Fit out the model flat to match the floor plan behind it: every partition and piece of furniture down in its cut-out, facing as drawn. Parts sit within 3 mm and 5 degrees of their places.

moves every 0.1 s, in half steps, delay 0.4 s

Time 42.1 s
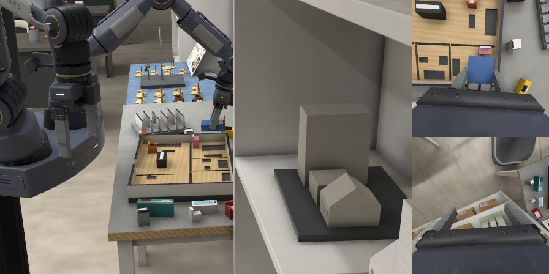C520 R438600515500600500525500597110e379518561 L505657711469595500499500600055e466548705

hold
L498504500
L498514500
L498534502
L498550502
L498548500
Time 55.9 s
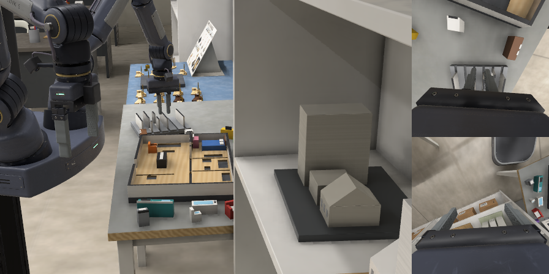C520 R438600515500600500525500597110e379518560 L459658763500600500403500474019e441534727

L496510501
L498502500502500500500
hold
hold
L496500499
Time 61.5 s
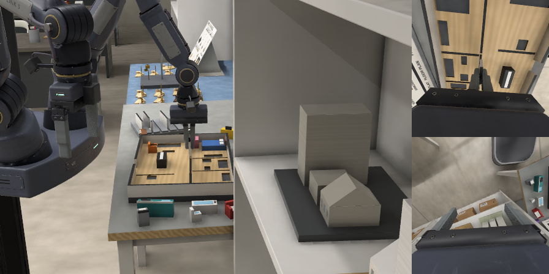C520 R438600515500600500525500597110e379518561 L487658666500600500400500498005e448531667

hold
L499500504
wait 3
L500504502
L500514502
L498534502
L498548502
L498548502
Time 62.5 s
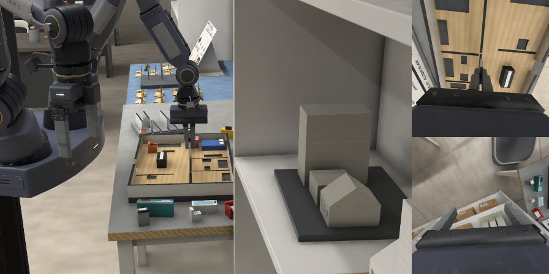C520 R438600515500600500525500597110e379518561 L487658666500600500400500498005e449531667

L498536500
L498524500
L498516500
L500512502
L498512502
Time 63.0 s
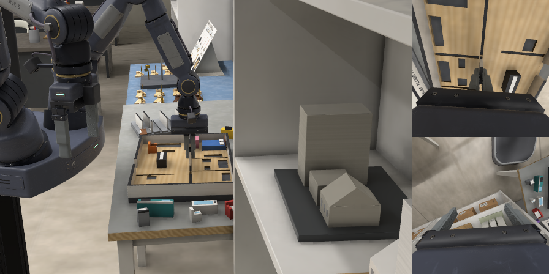C520 R439600515500600500525500597110e379518561 L487668666500600500400500498005e456538666

hold
hold
L498504502
L498506502
L498508502
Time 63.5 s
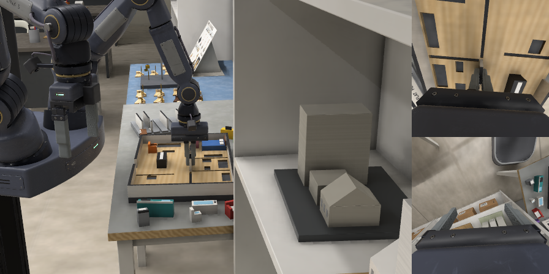C520 R438600515500600500525500597110e379518561 L487673666500600500400500498005e459541665

hold
hold
L498508502500500500514
L498508502500500500511
hold
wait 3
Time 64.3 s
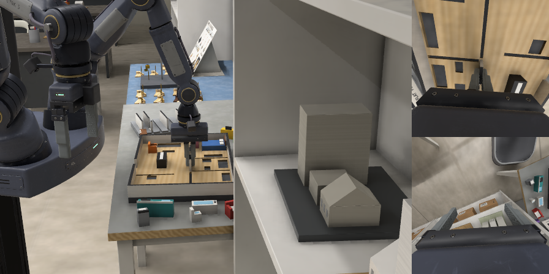C520 R438600515500600500525500597110e379518560 L487673666500600500400500498005e459541665

L500492500
L500482500
L498464500
L496442501
L494436489
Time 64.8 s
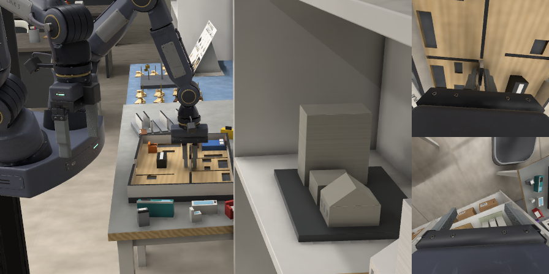C520 R438600515500600500525500597110e379518561 L487674666500600500400500498016e459541665

L489442469500502500500
L481460444500504500540
L470482420500504500540
L464498403500504502540
L462506395500504500540
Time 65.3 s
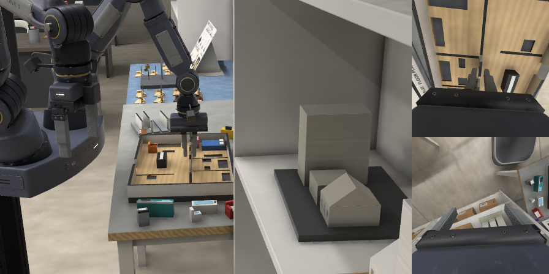C520 R438600515500600500525500597110e379518561 L486662664500600500400500498016e449532664

L464508392500504500540
L462508395500504500540
L462506393498506500540
L462508393498506500531
L462510393
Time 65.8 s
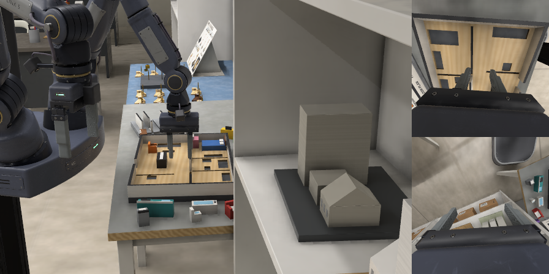C520 R438600515500600500525500597110e379518561 L478659641500600501400500502057e439533648

L465510398500504500500
L469514414
L475524437498504500500
L486526464
L493522483
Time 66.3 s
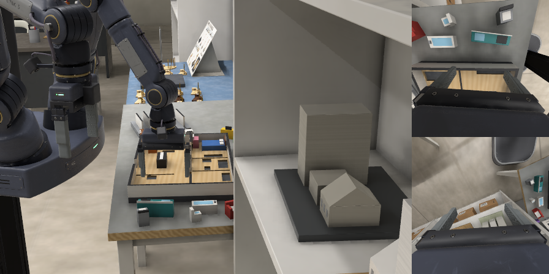C520 R438600515500600500525500597110e379518561 L470661615500600501400500506110e430538635

L497514496
L498506500500500498500
hold
hold
hold
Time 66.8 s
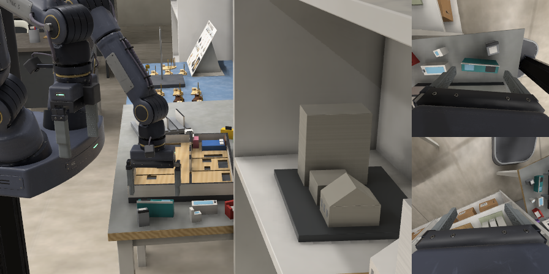C520 R438600515500600500525500597110e379518561 L465667600499600500400499508110e426546626

L501500504
L501502504
L501510504
L498518502
L498524502
L500526502
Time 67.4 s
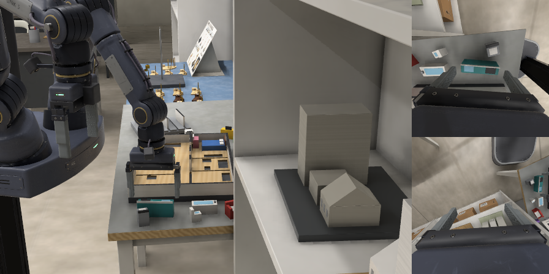C520 R438600515500600500525500597110e379518561 L465668600500600500400500508110e426546626

L500522502
L498514502498500500500
hold
hold
hold
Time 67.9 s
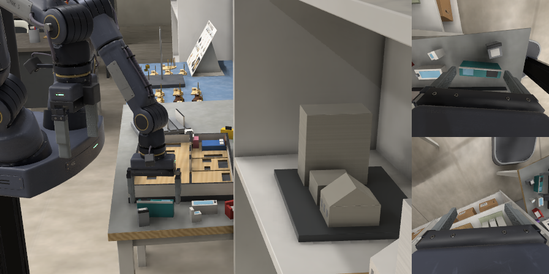C520 R438600515500600500525500597110e379518561 L465673600500600500400500508110e428550624

L498498502500500500460
L498500502500500500460
L500500502500500500460
L500498502500500500460
L498498502500500500490
L498498502500500500490
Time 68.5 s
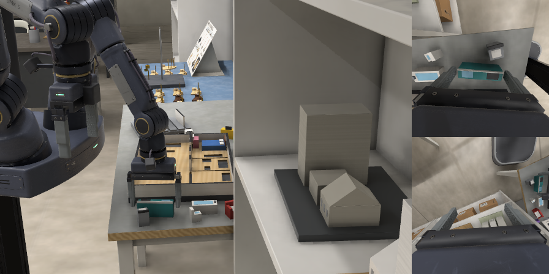C520 R438600515500600500525500597110e379518561 L465675600500600500400500508109e429550624

L498494502500500500490
L500484502
L498466502
L498446502
L503432506
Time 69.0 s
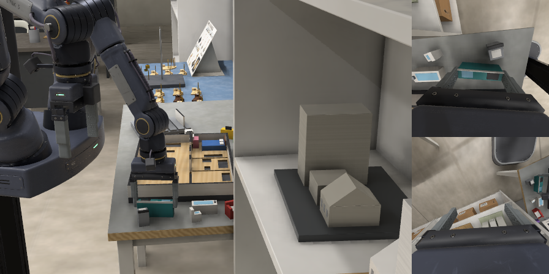C520 R438600515500600500525500597110e379518561 L465675600500600500400500508095e429550624

L512426510500498500500
L526434522500496500500
L538454534500496500500
L535472551500494500500
L512484563500492500500
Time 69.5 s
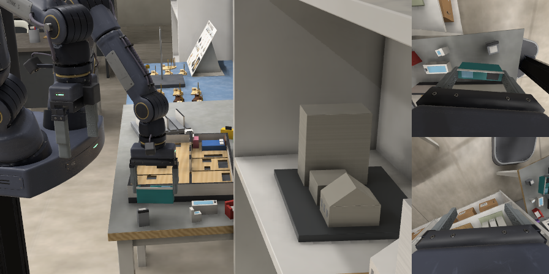C520 R438600515500600500525500597110e379518561 L466661601500600500400500508095e425542629

L484490572500492500500
L455494572500494500500
L446502564500494500500
L456512550
L473520531502498500500
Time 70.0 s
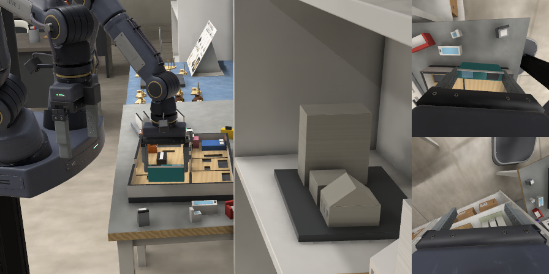C520 R439600515500600500525500597110e379518561 L471654614499600500400499502095e427534638

L487520516
L495512505
hold
L498500502
hold
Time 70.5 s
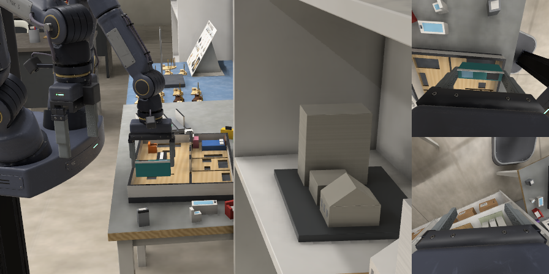C520 R438600515500600500525500597110e379518561 L462657625500600500400500499095e425531641

hold
L500502502498500500500
L500510502
L498526502
L498538500498500498500
L498538500
L498530502
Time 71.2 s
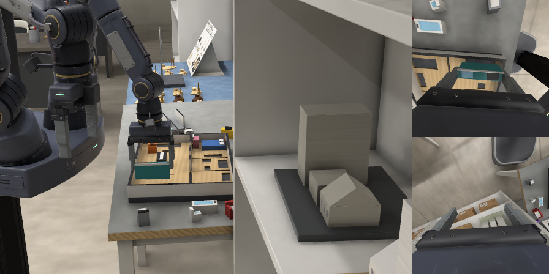C520 R438600515500600500525500597110e379518561 L462658625500600500400500499095e426532641

L498522502
L498514502
L498512502
L498510502
L500506502
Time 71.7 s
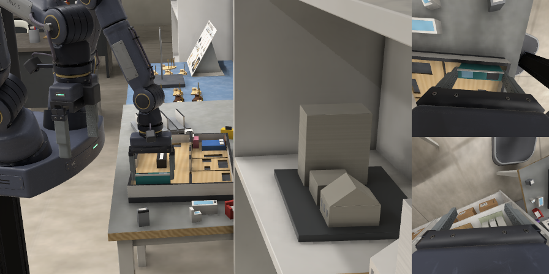C520 R438600515500600500525500597110e379518561 L462667625500600499400500499095e432537638

hold
hold
hold
L498500502
L498504500500500500514
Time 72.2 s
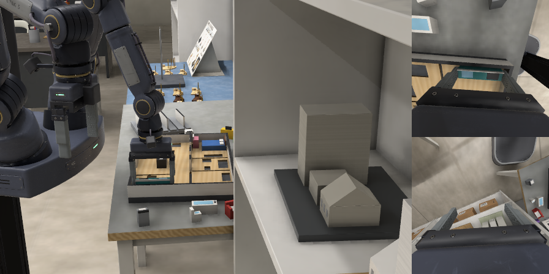C520 R438600515500600500525500597110e379518561 L462670625500600499400500499095e434539637

L498504502500500500505
hold
hold
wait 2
L498496500
L500488502
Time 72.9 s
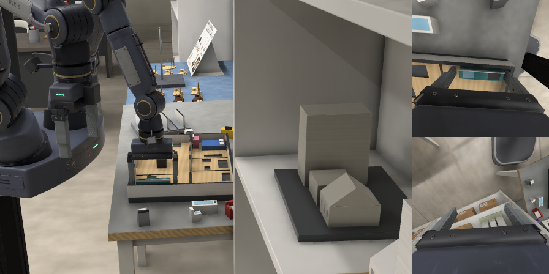C520 R439600515500600500525500597110e379518561 L462670625500600499400500499100e434539637

L500476502
L502460500
L506450497498498500500
L522452488494498499500
L541466477490498500480
